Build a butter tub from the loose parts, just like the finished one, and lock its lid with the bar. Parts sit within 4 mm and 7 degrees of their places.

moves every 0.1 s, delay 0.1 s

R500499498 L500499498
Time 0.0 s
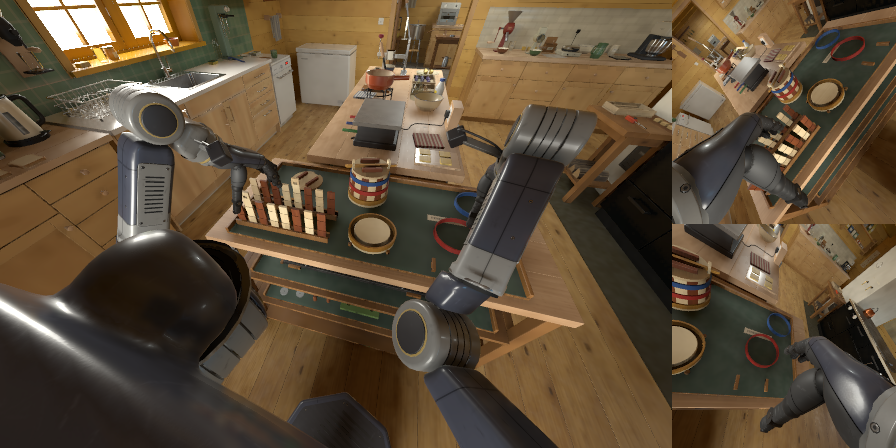C547 R579585341500600500560500580096t515488623i521606624m504606625r487607622l472604602e536590275 L455584349500600500440500420096t515512623i521394624m504394625r487393622l472396602e407596302 E537546

E490502
E465505
E432510
E403514
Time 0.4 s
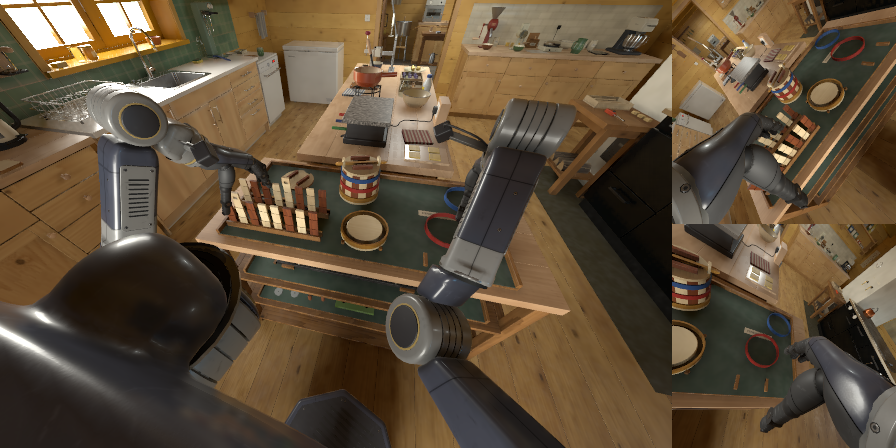C547 R570585347500600500553500585096t515488623i521606624m504606625r487607622l472604602e532589277 L446583345500600500447500415096t515512623i521394624m504394625r487393622l472396602e402596295 E532547

E389517
E394516
E419512
hold
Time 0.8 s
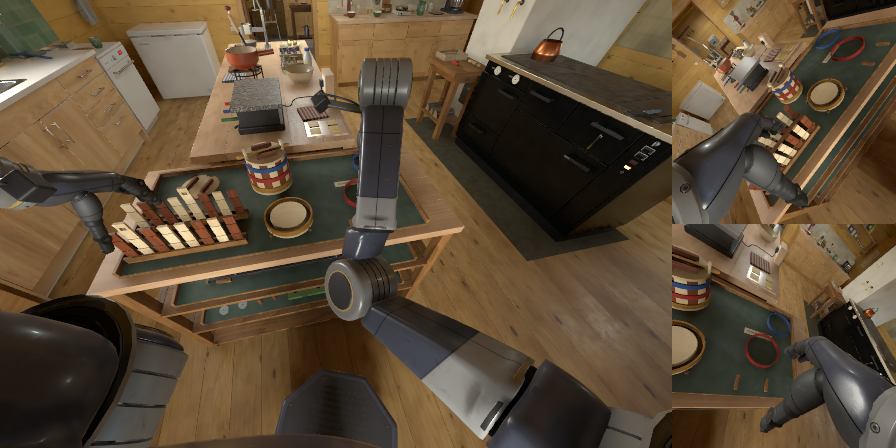C551 R511584366500600500511500599096t515488623i521606624m504606625r487607622l472604602e508588287 L400582311500600500489500401096t515512623i521394624m504394625r487393622l472396602e383595246 E507551

hold
hold
hold
hold
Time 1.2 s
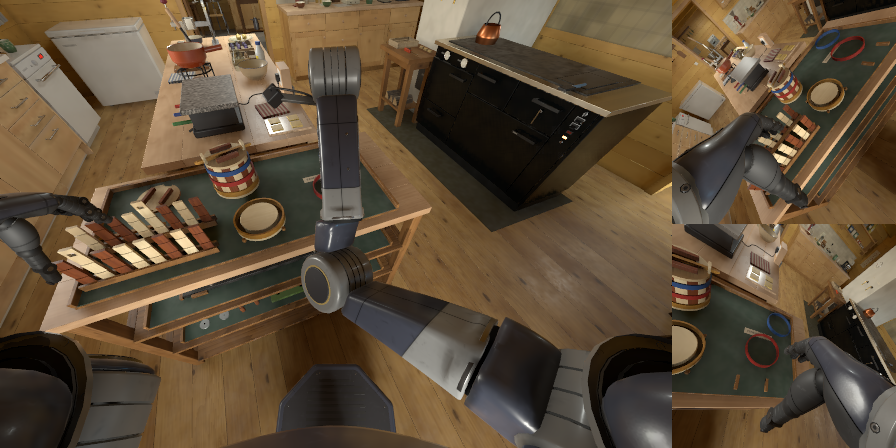C552 R496583367500600500500500600096t515488623i521606624m504606625r487607622l472604602e501588288 L392582299500600500500500400096t515512623i521394624m504394625r487393622l472396602e382594233 E500552

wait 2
R501499499 L501498499
R501494499e500494500 L501494499e500495501
R501487499e500487500 L501487499e500488500
R502480499e500481501 L502480499e500481500
R502475498e500477502 L502475498e498476501
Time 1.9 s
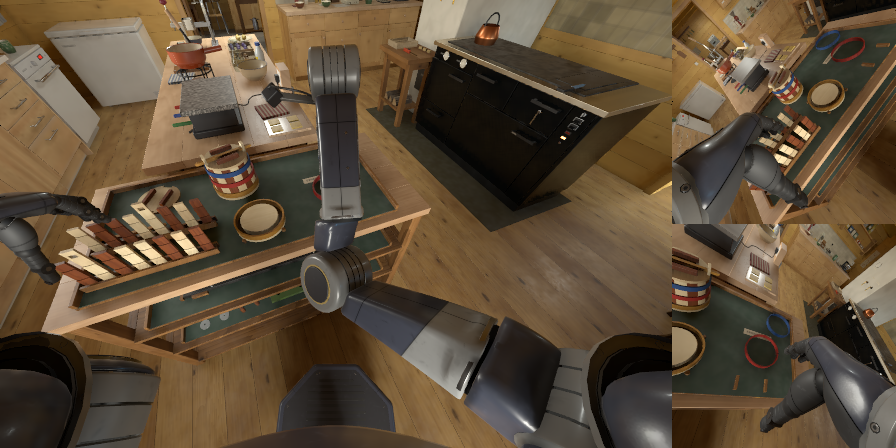C552 R496583367500600500500500600096t515488623i521606624m504606625r487607622l472604602e501587288 L392581299500600500500500400096t515512623i521394624m504394625r487393622l472396602e382594233 E500552

R501475498e500476502 L501475498e499477503
R501476499e500477501 L501476499e500479503
R501477499e500477501 L501477499e500479503
R501478499e500479500 L501478499e500480502
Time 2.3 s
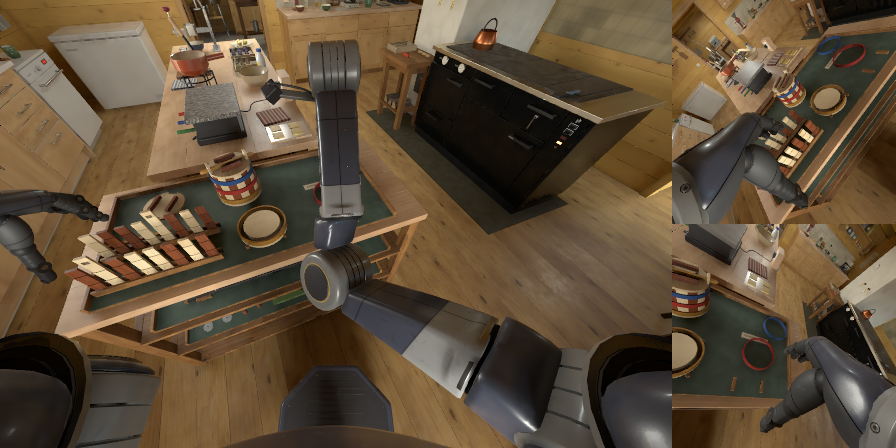C552 R496582367500600500500500600096t515488623i521606624m504606625r487607622l472604602e501586288 L392580299500600500500500400096t515512623i521394624m504394625r487393622l472396602e381593234 E500552

R501480499e500480500 L501479499e500480500
R502479499e500479500 L501479499e500480500
R502479498e500480500 L502479499e500480500
R501479498e500480500 L502479499e500480499
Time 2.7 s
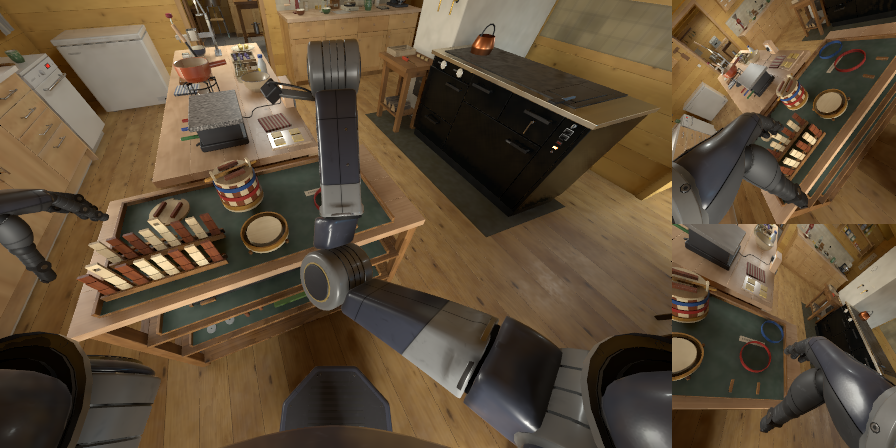C552 R496582367500600500500500600096t515488623i521606624m504606625r487607622l472604602e501586288 L392580299500600500500500400096t515512623i521394624m504394625r487393622l472396602e381593234 E500552

R501480499e500480500 L501480498e500479497
R501483499e500482499 L501483498e502483497
R501490499e500488498 L502489499e503489499
R501496499
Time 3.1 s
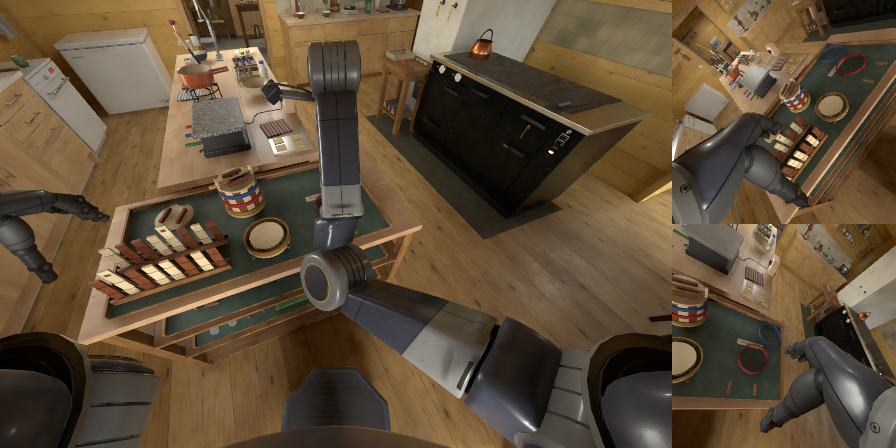C552 R496582367500600500500500600096t515488623i521606624m504606625r487607622l472604602e501587288 L392581299500600500500500400096t515512623i521394624m504394625r487393622l472396602e381593233 E500552

hold
hold
hold
hold
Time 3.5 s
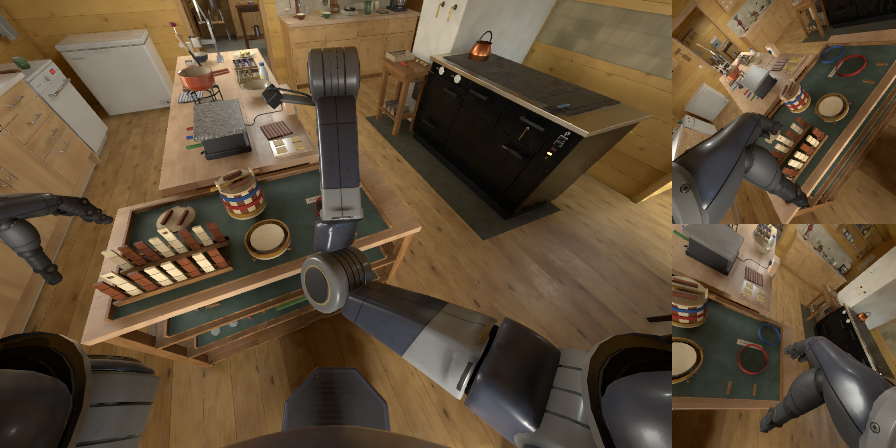C552 R496584367500600500500500600096t515488623i521606624m504606625r487607622l472604602e501588288 L392582300500600500500500400096t515512623i521394624m504394625r487393622l472396602e382594233 E500552

B501500502
R502499498 B504502509
B509504520
B515507533
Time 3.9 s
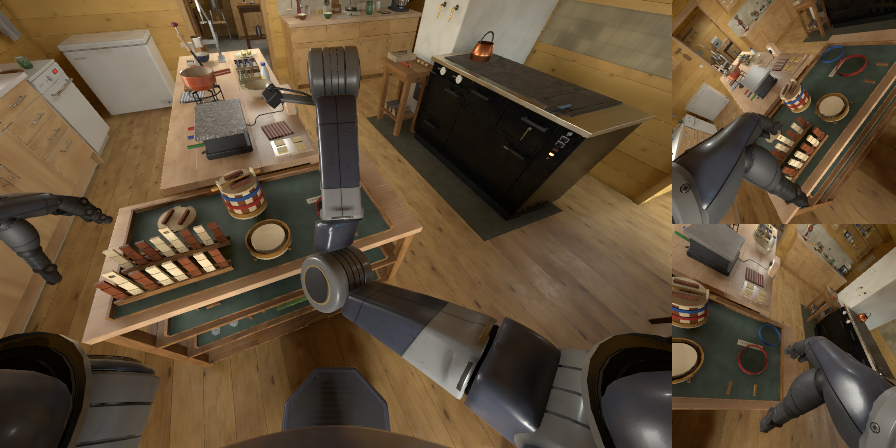C552 R496583367500600500500500600096t515488623i521606624m504606625r487607622l472604602e501588288 L392582300500600500500500400096t515512623i521394624m504394625r487393622l472396602e381594234 E500552

B520509544
B525511554
B528513562
L501499498 B531515568
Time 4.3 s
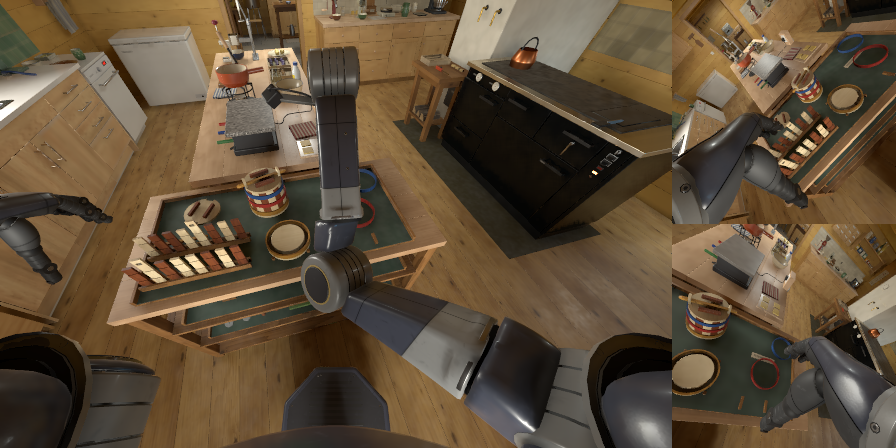C552 R495584367500600500500500600096t515488623i521606624m504606625r487607622l472604602e501588288 L392582300500600500500500400096t515512623i521394624m504394625r487393622l472396602e381594234 E500552

B533516573
B534516576
B534517577
B534517576
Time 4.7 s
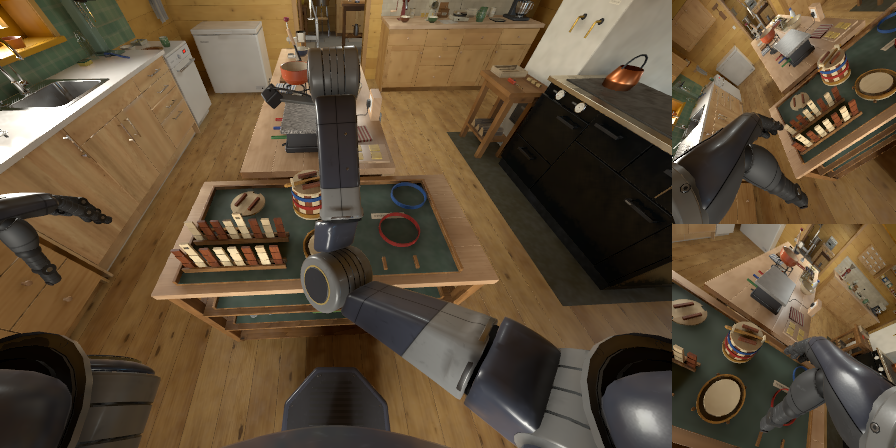C552 R495584367500600500500500600096t515488623i521606624m504606625r487607622l472604602e501588288 L392582299500600500500500400096t515512623i521394624m504394625r487393622l472396602e381594233 E500552

B533516573
B531514568
B527513561
B523511553
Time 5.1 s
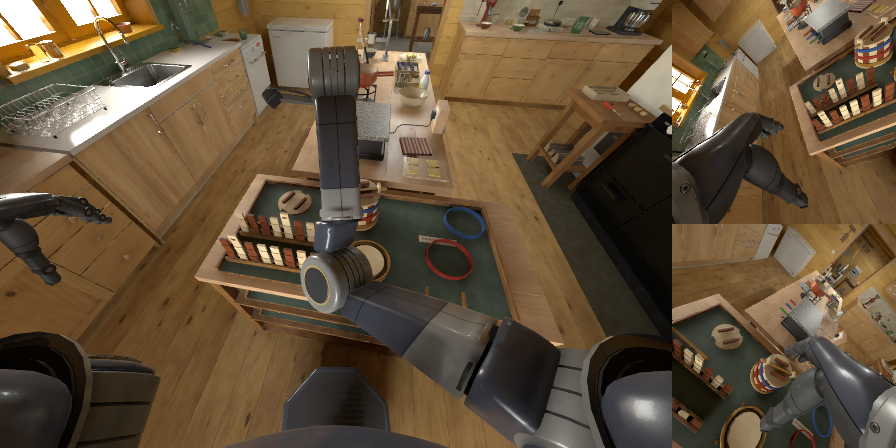C552 R496584366500600500500500600096t515488623i521606624m504606625r487607622l472604602e501588287 L392582299500600500500500400096t515512623i521394624m504394625r487393622l472396602e382594232 E500552

B519509543
B515506532
B509504519
B503502508
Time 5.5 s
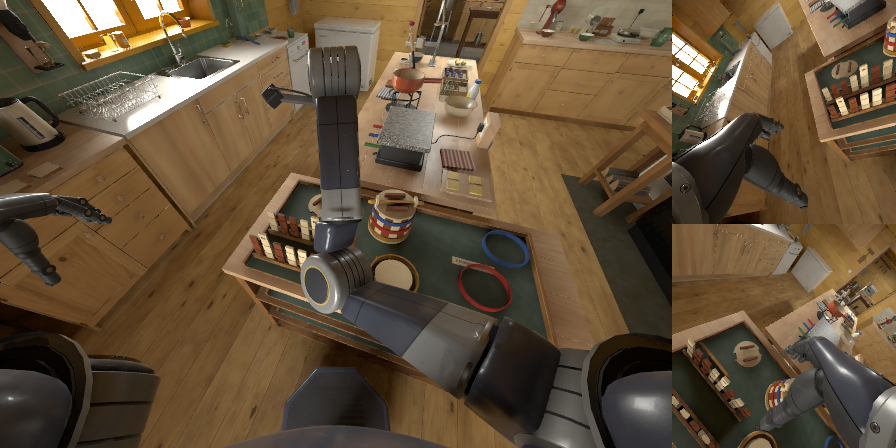C552 R496583366500600500500500600096t515488623i521606624m504606625r487607622l472604602e502588287 L392582299500600500500500400096t515512623i521394624m504394625r487393622l472396602e382594232 E500552

hold
hold
hold
hold
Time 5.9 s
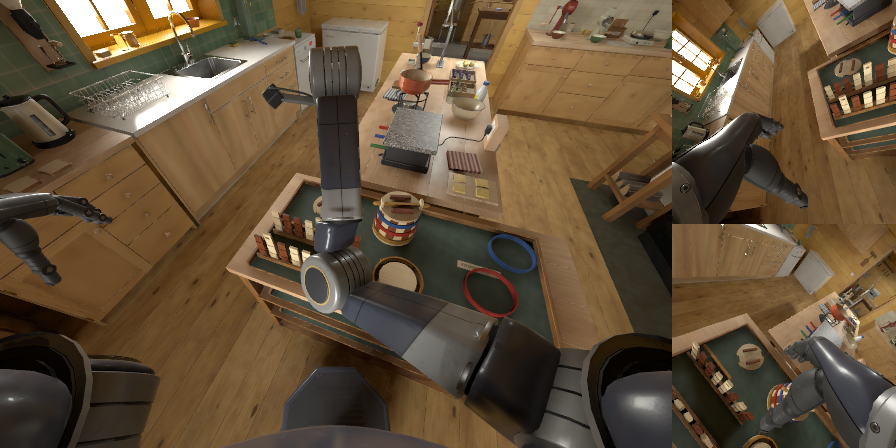C552 R496583366500600500500500600096t515488623i521606624m504606625r487607622l472604602e501588288 L392582299500600500500500400096t515512623i521394624m504394625r487393622l472396602e382594233 E500552

hold
hold
hold
hold
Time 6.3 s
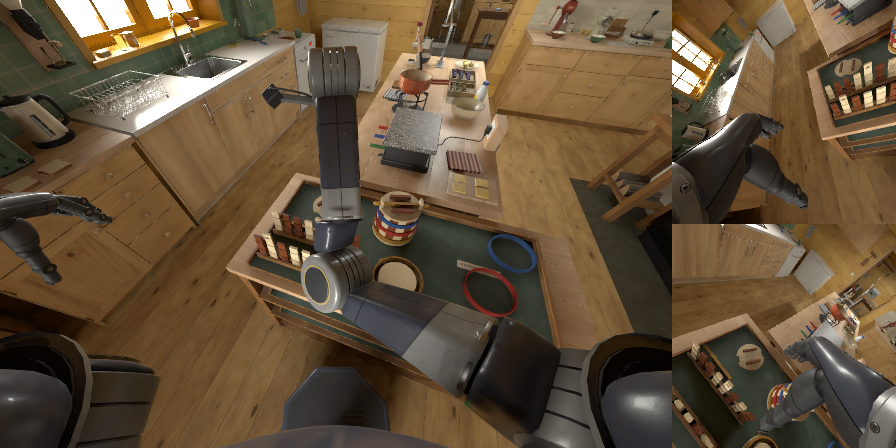C552 R496584367500600500500500600096t515488623i521606624m504606625r487607622l472604602e501588288 L392582300500600500500500400096t515512623i521394624m504394625r487393622l472396602e382594233 E500552

hold
Rr500499500
Ri501500500m501500500r500480501l501492504
Ri502500500m502500500r501448487l503463506
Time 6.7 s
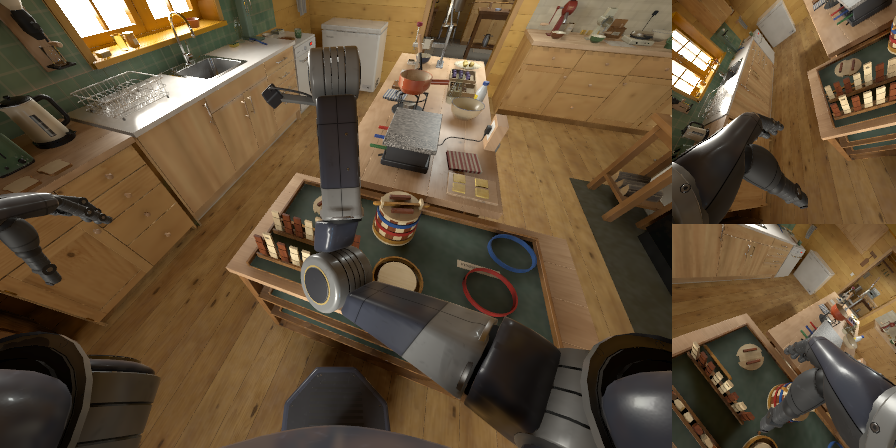C552 R496583367500600500500500600096t515488623i521606624m504606625r487606622l472604602e501588288 L392582299500600500500500400096t515512623i521394624m504394625r487393622l472396602e382594233 E500552

Rr502437457l507439486
Ri502500500r502457447l506446460
Rr502485460l505472455
Rr501499486l501496473
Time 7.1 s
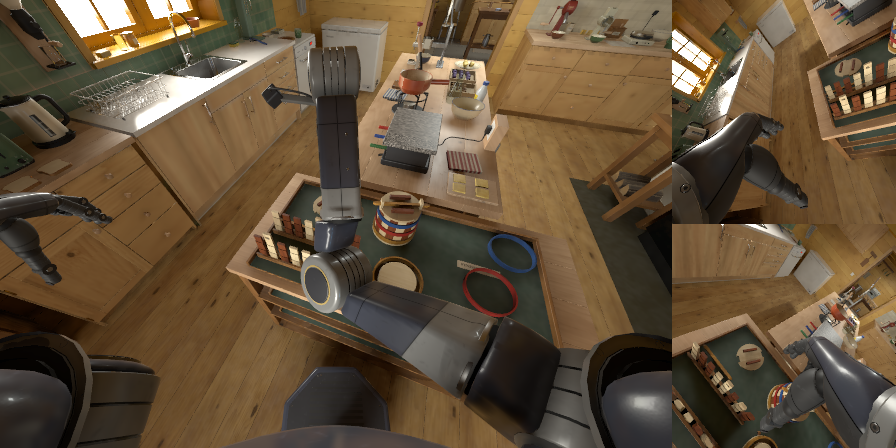C552 R496584367500600500500500600096t515488623i523605624m506606625r489541584l478543590e501588288 L392582299500600500500500400096t515512623i521394624m504394625r487393622l472396602e382594233 E500552

Rr500500498l500500491
Rr500500498
Rl500500498 Lr500502500
Li501500500m501500500r500520501l501508504
Rr500500498l500500498 Li502500500r501552487l503537506
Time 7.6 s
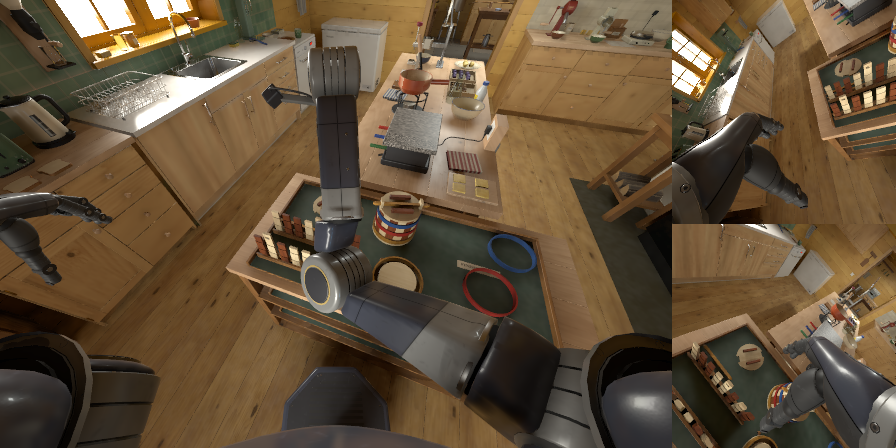C552 R496583367500600500500500600096t515488623i524605624m506606625r490540568l479538563e501588288 L392582299500600500500500400096t515512623i521394624m504394625r487394622l472396602e382594233 E500552

Rl500500498 Lm502500500r502563457l507561486
Li502500500r502543447l506554461
Lr502515460l505528455
Lr501501486l501504473
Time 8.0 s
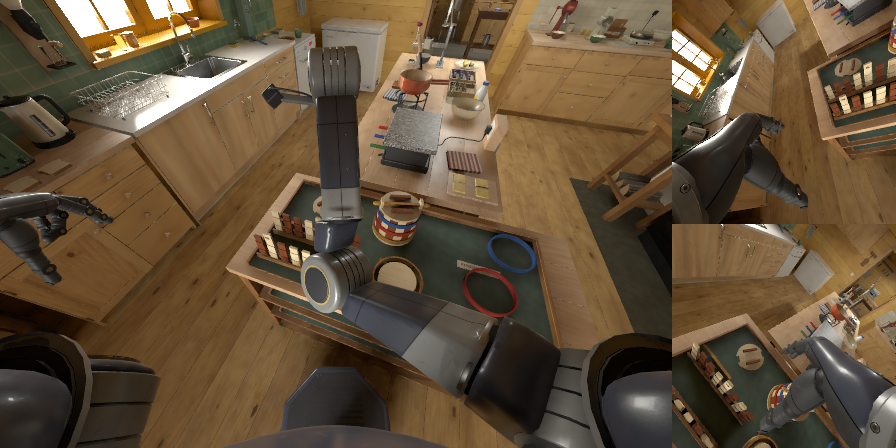C552 R496583367500600500500500600096t515488623i524605624m506606625r490540566l478539560e501588288 L392582299500600500500500400096t515512623i523394624m506394625r489459584l478456591e382594233 E500552

Lr500500498l500500491
Lr500500498
R501498499 Ll500500498
R501495500502501501500
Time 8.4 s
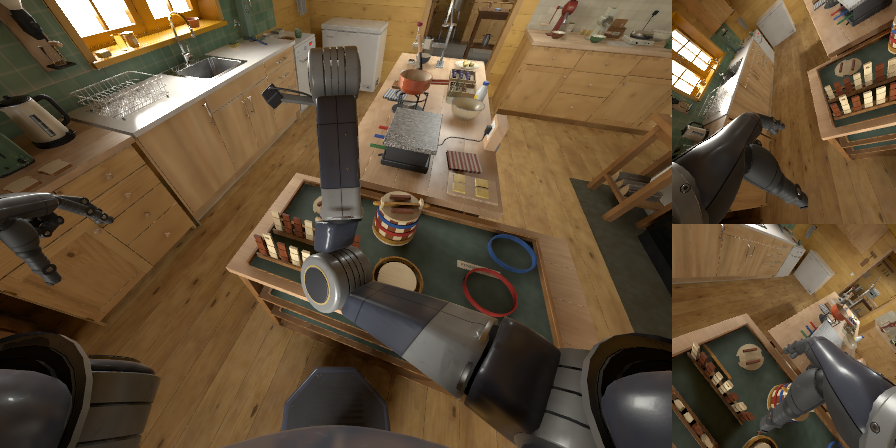C552 R496583367500600500500500600096t515488623i524605624m506606625r490540566l478539560e501588288 L392582299500600500500500400096t515512623i524395624m506394625r490460568l479462563e382594233 E500552

R500491501503502502500e503499504 Lr500500498l500500498
R499486502505502503500e506501506 Ll500500498
R499481502506502504500e507499508
R498477502507503505500e508498509
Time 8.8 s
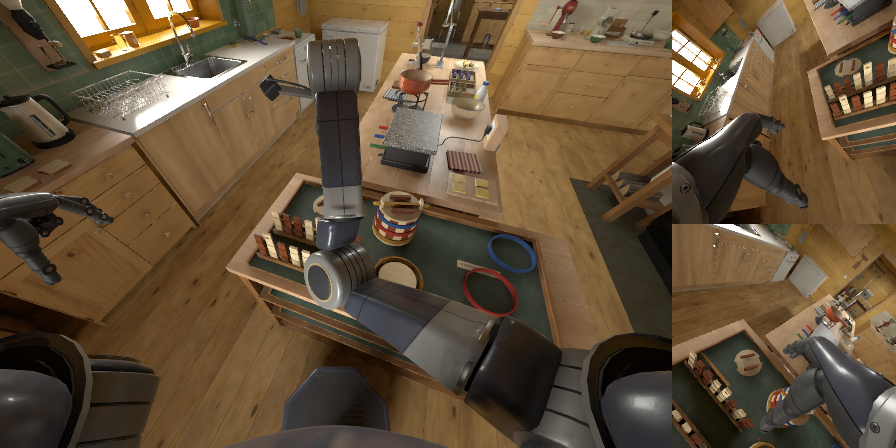C552 R495579368497600505503495600096t515488623i524605624m506606625r490540566l478539560e502588289 L392582299500600500500500400096t515512623i524395624m506394625r490460566l478461561e382594233 E500552

R496474502509503505500e510499510
R494472502510503506500e512499512
R492470500510502507500e514499513
R490469498511502507500e515498514
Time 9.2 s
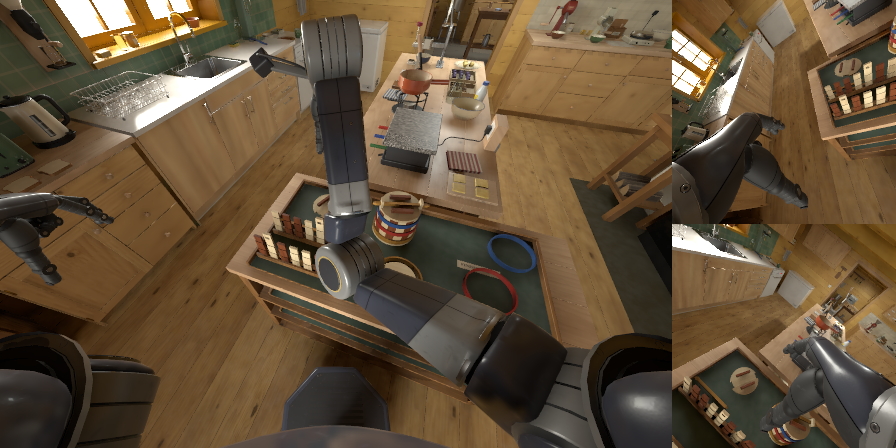C552 R492568370490598519508482598096t515488623i524605624m506606625r490540566l478539560e506587293 L392582299500600500500500400096t515512623i524395624m506394625r490460566l478461560e382594233 E500552

R488470496511501507500e517498514
R486472493510500507500e519498514
R484475490510500507500e520498514
R481481488509499506500e522497515
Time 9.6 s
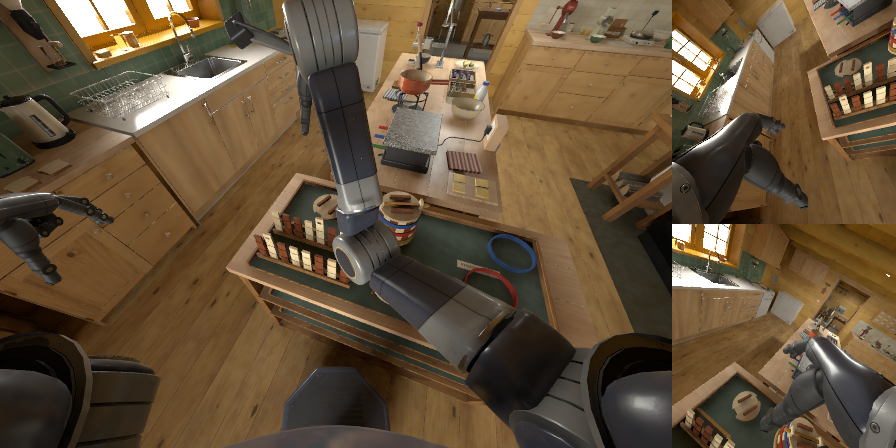C552 R485555369481592534512468594096t515488623i524605624m506606625r490540566l478539560e514586299 L392582299500600500500500400096t515512623i524395624m506394625r490460566l478461560e382594233 E500552

R479488486507498505500e523495515
R478495485505497505500e525496514 L501499499
R478503484504496504500e526496513
R480513483502496502500e526496512
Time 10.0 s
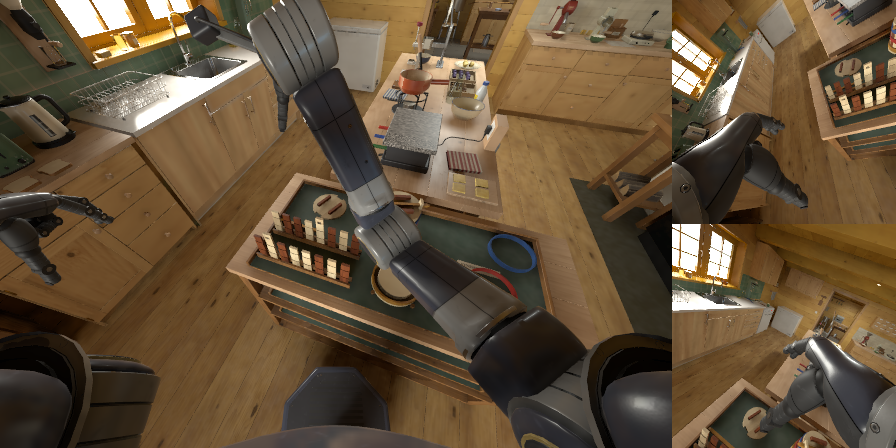C552 R475551364473586543512459590096t515488623i524605624m506606625r490540566l478539560e524585306 L392582299500600500500500400096t515512623i524395624m506394625r490460566l478461560e382594233 E500552

R482522482499497501500e527495511
R485531483497498500500e527494510
R490539484495499499500e528493509
R495546485493500498500e527494507
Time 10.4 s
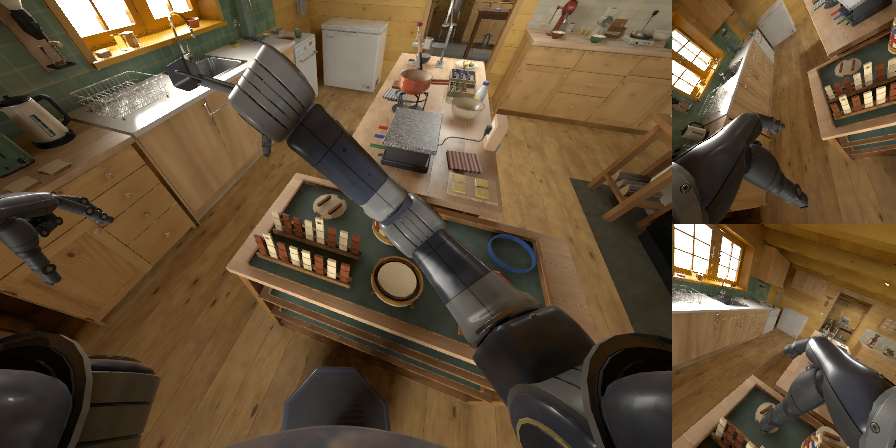C552 R467562357471587540509460591096t515488623i524605624m506606625r490540566l478539560e535582311 L392582300500600500500500400096t515512623i524395624m506394625r490460566l478461560e382594233 E500552

R501550485491501497500e525493506
R507554486490502496500e525494505
R514556486489504495500e524493504
R519556486489505494500e523492503
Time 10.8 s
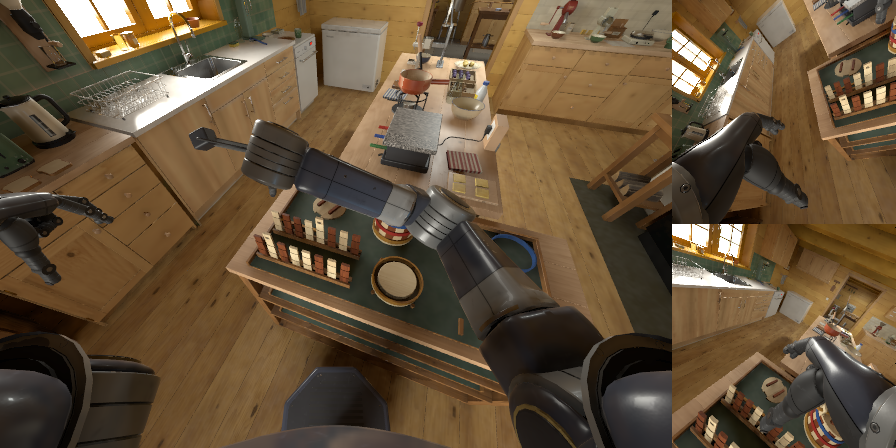C552 R468585350477593529510472596096t515488623i524605624m506606625r490540566l478539560e547580313 L392582299500600500500500400096t515512623i524395624m506394625r490460566l478461560e382594233 E500552

R523554486489506494500e522493502
R527551487489507494500e520494501
R529547487490508494500e517496500
R529543487490508494500e515495500
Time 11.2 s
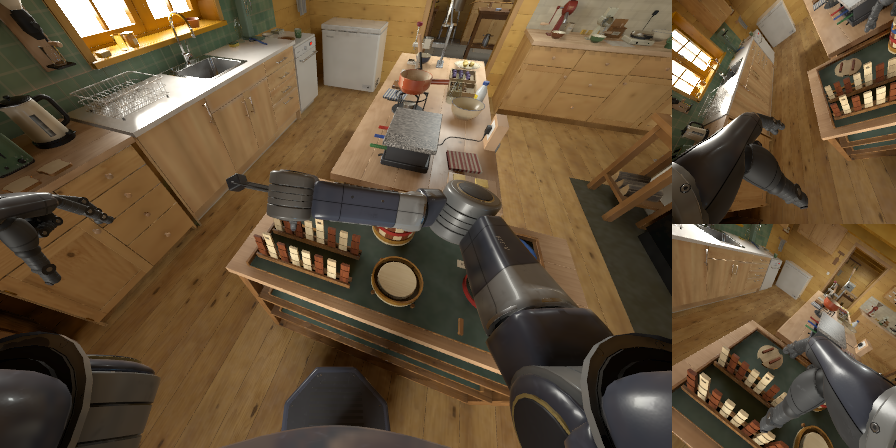C552 R479609345487598516518487598096t515488623i524605624m506606625r490540566l478539560e557577314 L392582299500600500500500400096t515512623i524395624m506394625r490460566l478461560e381594233 E500552

R529538487491508495500e514494500
R528531488493508495500e512497499
R525526489494507496500e509497499
R520521491495505496500e507496500
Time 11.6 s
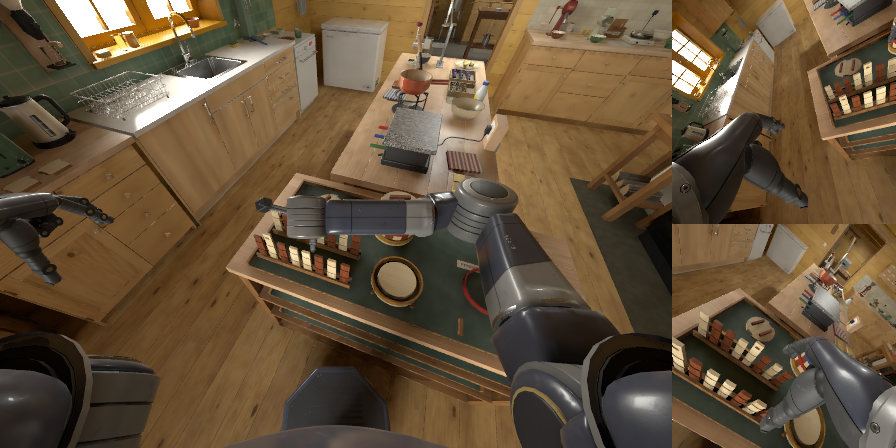C552 R491625339496600505529496596096t515488623i524605624m506606625r490540566l478539560e563576314 L392582299500600500500500400096t515512623i524395624m506394625r490460566l478461560e382595233 E500552

R516515493496504497500e505498500
R511508495498503498500e503498500
R506503497
R502501498
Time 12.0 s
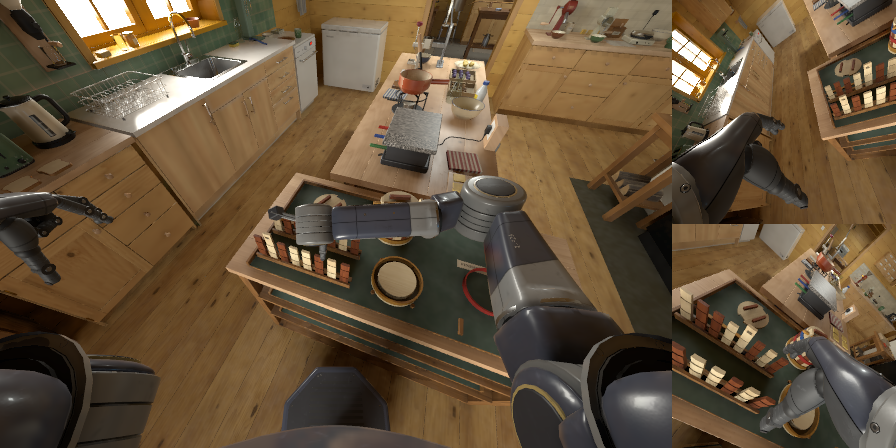C552 R497631337500600501534499594096t515488623i524605624m506606625r490540566l478539560e566575314 L392582299500600500500500400096t515512623i524395624m506394625r490460566l478461560e381594233 E500552

R501500498499500500500
hold
hold
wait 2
R502499498
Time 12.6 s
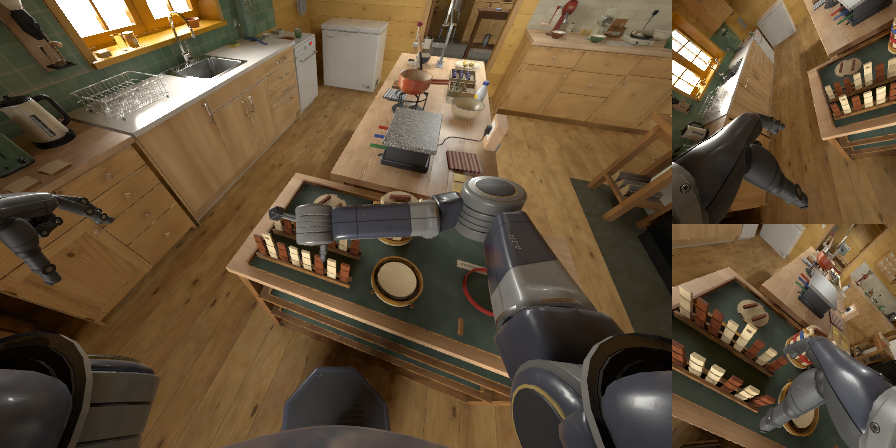C552 R497631336500600500534500594096t515488623i524605624m506606625r490540566l478539560e566575314 L392582300500600500500500400096t515512623i524395624m506394625r490460566l478461560e381594233 E500552

hold
hold
hold
R501497499t500507501i500490501m500492500 Lt500493501i500510501m500508500
R501494499t500512501i500485501m500488500 Lt500488501i500515501m500512500
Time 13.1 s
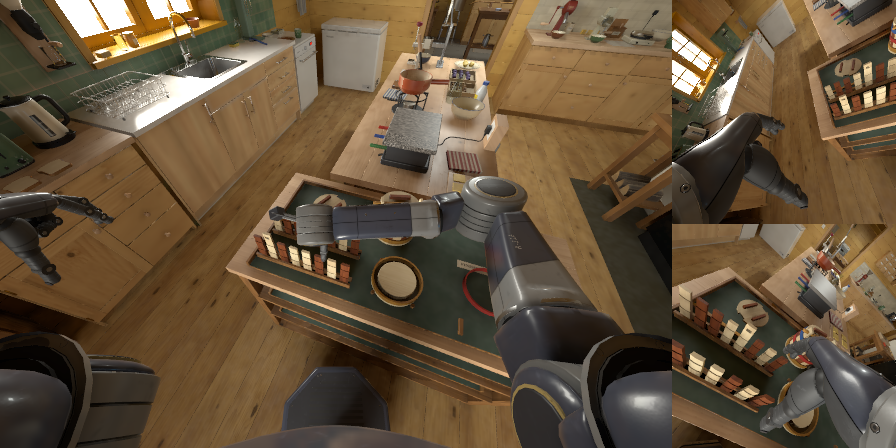C552 R497631336500600500534500594096t515488623i524605624m506606625r490540566l478539560e566575314 L392582300500600500500500400096t515512623i524395624m506394625r490460566l478461560e381594233 E500552

R501493499t500512501i500486500m500488500 Lt500488501i500514500m500512500
Rt500513500i500489500m500488500 Lt500487500i500511500m500512500
R501503499t500512500i500488500m500488500 Lt500488500i500512500m500512500
R501510499t500513500i500487500m500488500 Lt500487500i500513500m500512500
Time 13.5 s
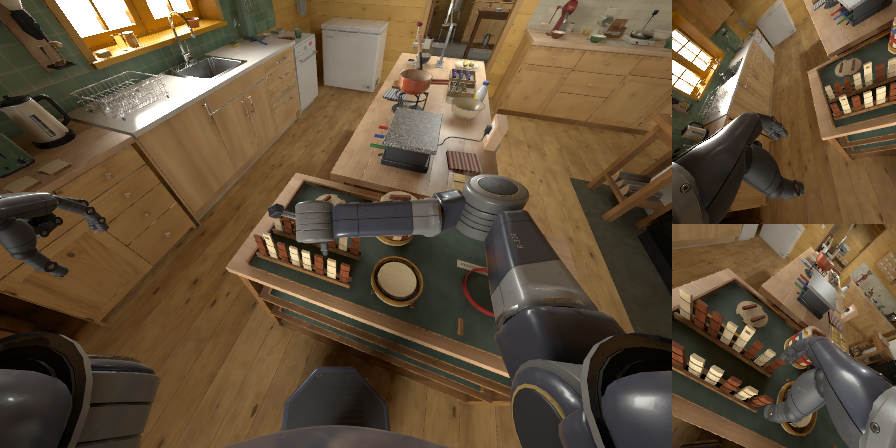C552 R497629336500600500534500594070t515504624i524587625m506590625r490540566l478539560e566574314 L392582300500600500500500400070t515496624i524413625m506410625r490460566l478461560e381594233 E500552

R501515499t500512500i500488500m500488500 Lt500488500i500512500m500512500
R501517499t500511500i500488500m500488500 Lt500489500i500512500m500512500
R502518499t500510500i500489500m500488500e499505499 Lt500490500i500511500m500512500
R501518498t500509500i500495500m501489500 Lt500491500i500505500m500511500
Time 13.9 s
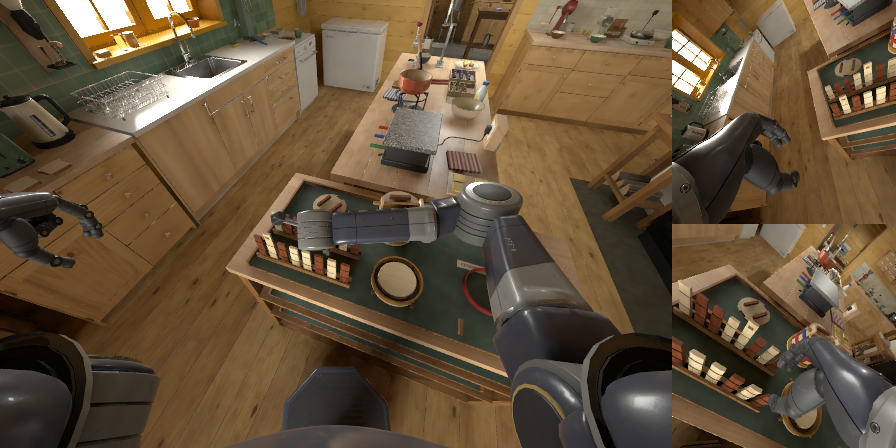C552 R497636336500600500534500594040t515518624i524571626m506575625r490540566l478539560e566577313 L392582300500600500500500400040t515482624i524429626m506425625r490460566l478461560e381594233 E500552

R501518498t500508500i500496500m501495500 Lt500492500i500504500m500505500
R501519499t500503500m500496500 Lt500497500m500504500
R501519499t500503500 Lt500497500
R501518499501500500500t500504499i499497499m500496499l501500499 Lt500496499i499503499m500504499l501500499
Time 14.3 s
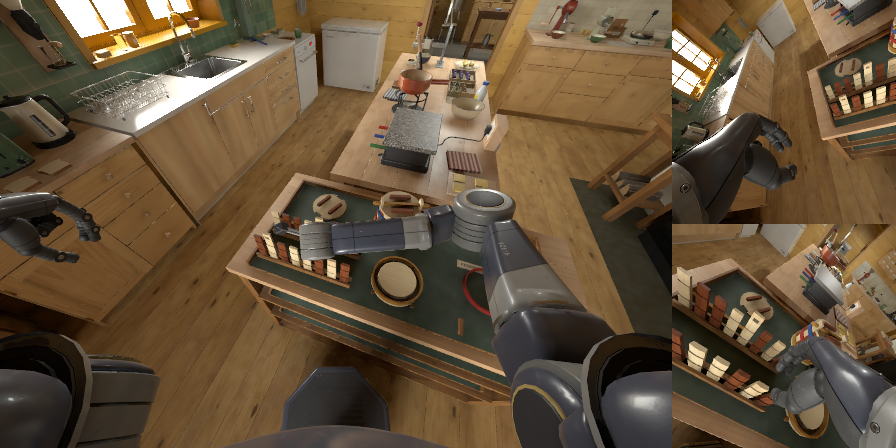C552 R497644336500600500534500594025t515526624i524566626m506567625r490540566l478539560e566581312 L392582300500600500500500400026t515474624i524434626m506433625r490460566l478461560e381594233 E500552

R501518499t500502500i499500500m500499500 Lt500498500i499500500m500501500
R501517499i500501500e497507498 Li500499500
R501515499e498504499 Lm500499500
R501513499m500501500
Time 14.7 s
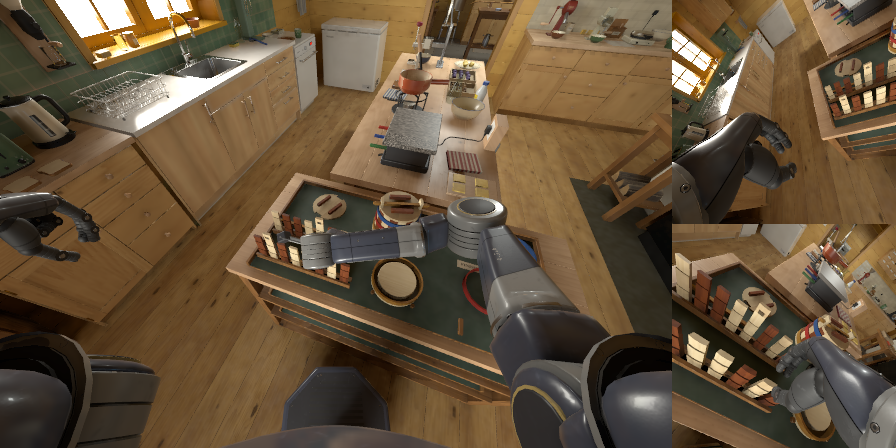C552 R497652336500600500534500594022t515528624i523565625m506565625r490540566l479539559e565585311 L392582300500600500500500400022t515472624i523435625m506435625r490460566l479461560e381594233 E500552

R501511499
R501510498
R501509499
R501509499
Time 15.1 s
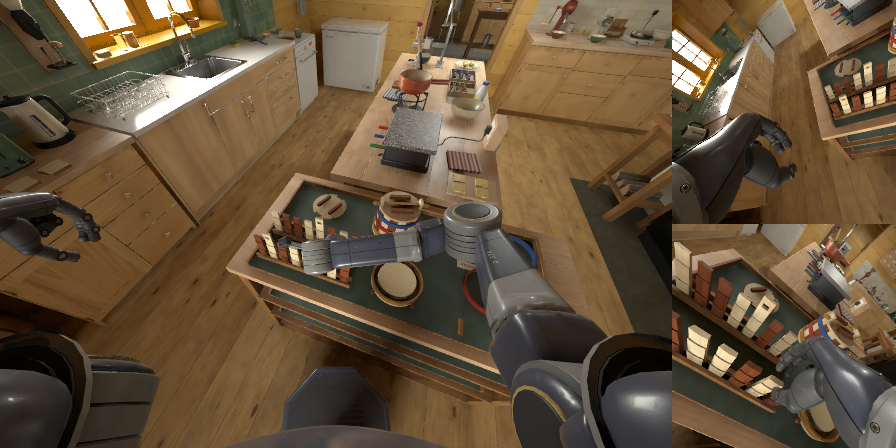C552 R497657336500600500534500594023t515528624i524566625m506566625r490540566l479539559e564587311 L392582300500600500500500400023t515472624i524434625m506435625r490460566l479461559e381594233 E500552

R502508499
R502507499
R501505499
R501504499
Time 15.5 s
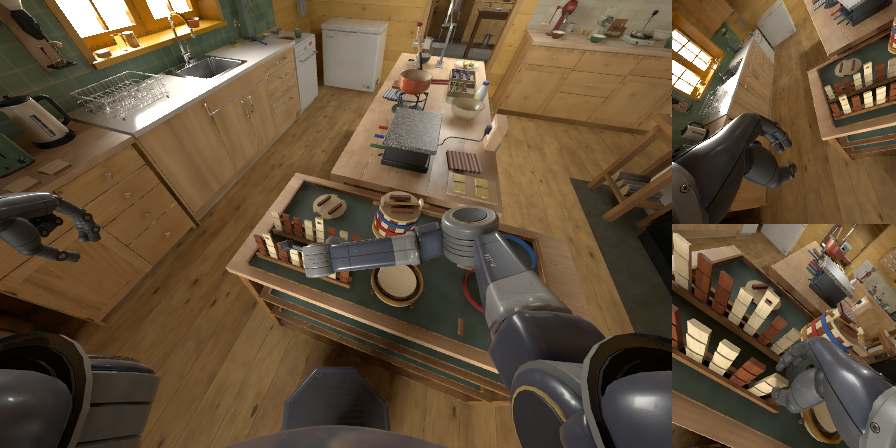C552 R497661336500600500534500594023t515528624i524566625m506566625r490540566l479539559e564589310 L392582300500600500500500400023t515472624i524434625m506435625r490460566l479461559e381594233 E500552

hold
R501500499
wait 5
L502499498
L503498497
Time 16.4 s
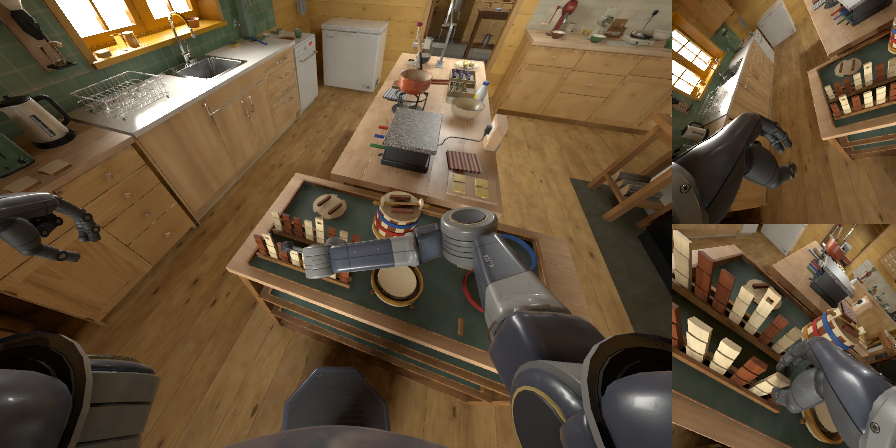C552 R497662336500600500534500594023t515528624i524566625m506566625r490540566l479539559e564590310 L392582300500600500500500400023t515472624i524434625m506435625r490460566l479461559e381594233 E500552

hold
hold
hold
Rt500505500i500495500m500495500 L501500499
hold
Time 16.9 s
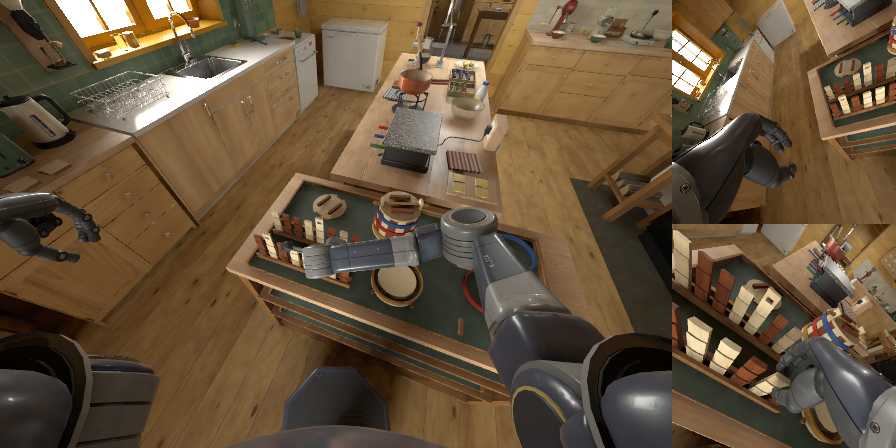C552 R497662336500600500534500594023t515528624i524566625m506566625r490540566l479539559e564590310 L392581299500600500500500400023t515472624i524434625m506435625r490460566l479461559e381594233 E500552

Rt500505500i500495500m500495500
Rt500505500i500495500m500495500
Rt500504500i500495500m500495500
Rt500505500i500495500m500495500
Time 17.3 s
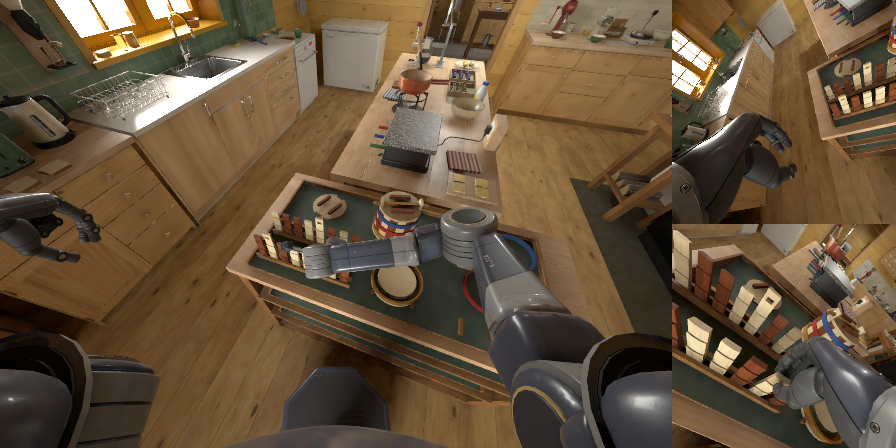C552 R497662336500600500534500594010t515534625i524559626m506559625r490540566l479539559e564590310 L392582299500600500500500400023t515472624i524434625m506435625r490460566l479461559e381594233 E500552

Rt500505500i500494500m500495500
Rt500502499i500499499m500499499
Rt500507497i499497498m500497498r500501499
Rt501512496i499496498m500496497r500500497l500500498
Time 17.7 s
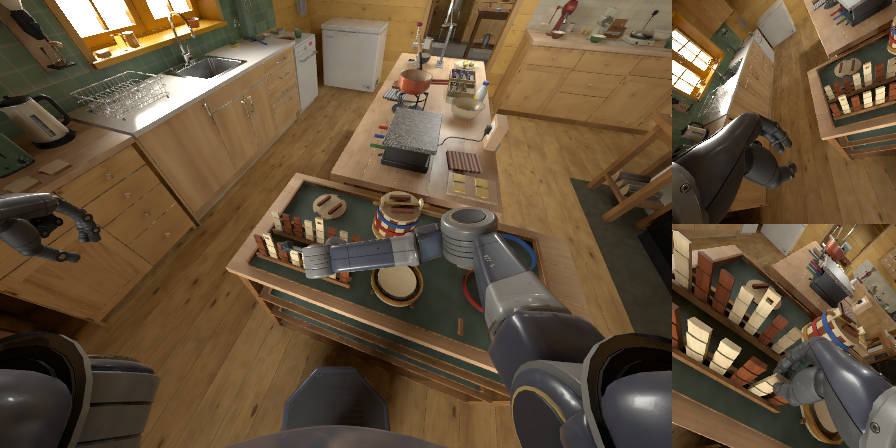C552 R497662336500600500534500594006t515535625i524556626m506557626r490540566l479539559e564590310 L392582299500600500500500400023t515472624i524434625m506435625r490460566l479461559e381594233 E500552

R501494499t501513495i499495498m499495497
R501482499t501512496r500500497l501500497e501490504
R501471499i498494498m499494498r500500497e503484506
R501463499r500500497l501501497e504481506
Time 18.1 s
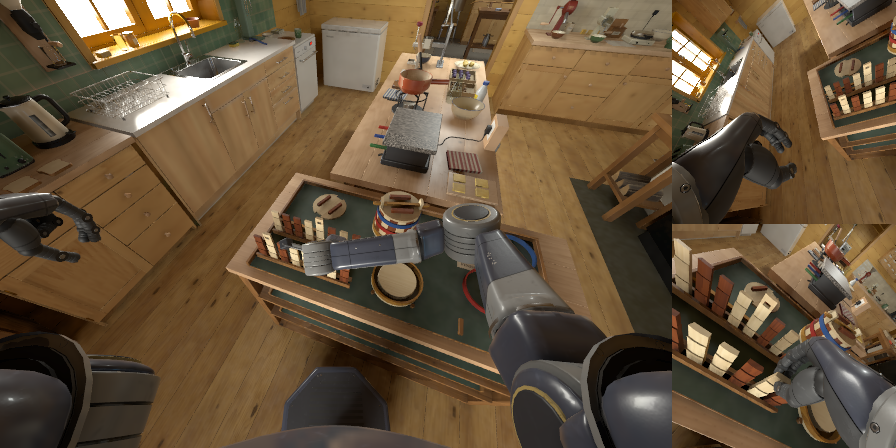C552 R497657336500600500534500594005t515537624i524557625m506557625r490540562l479539557e564588310 L392581299500600500500500400023t515472624i524434625m506435625r490460566l479461559e381594233 E500552

R501457499500499500500r500500497e505481505
R501453499500496500500e507477505
R506452496500492500500r500501497l500500498e515476503
R517453493500488500500e530473499
